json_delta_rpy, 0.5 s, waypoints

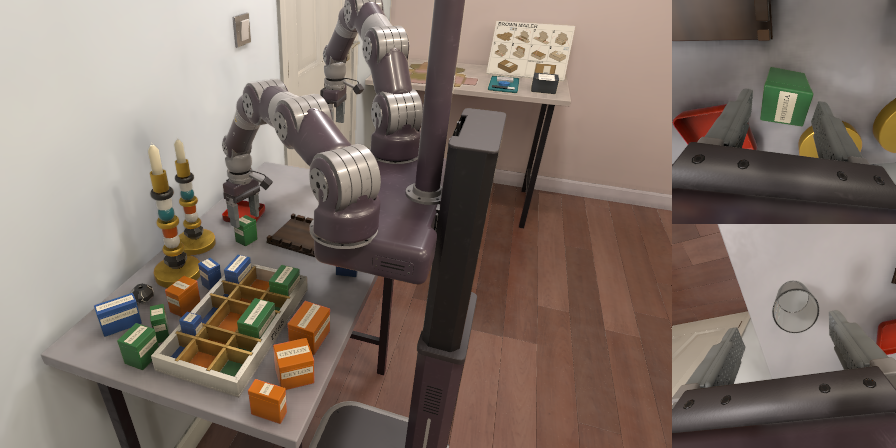R 353 -547 238, 0 0 -100, 0 100 0, 94. L 475 -126 82, 0 0 -100, 29 96 0, 67. Base. Camera -190 919 813, 29 -80 -53, -94 -35 1

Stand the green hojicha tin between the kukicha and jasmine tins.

{"right": {"position": {"x": 0.0, "y": 0.1, "z": 0.1}}, "left": {"position": {"x": -0.8, "y": 0.7, "z": -17.6}, "rotation": {"roll": 0.0, "pitch": -0.4, "yaw": -0.3}}}
